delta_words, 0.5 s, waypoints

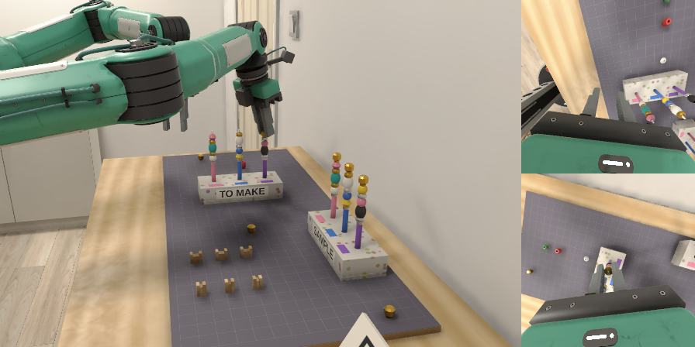R 13 281 1038, 21 96 17, 61 0 -79, 15. L -200 280 1068, 0 100 0, 99 0 -17, 32. Base. Camera 450, 0 35 94, 100 0 0

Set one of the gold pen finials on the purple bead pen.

R right 0 tipaway 0 open 17 L away 1 tipaway 0 B501499500
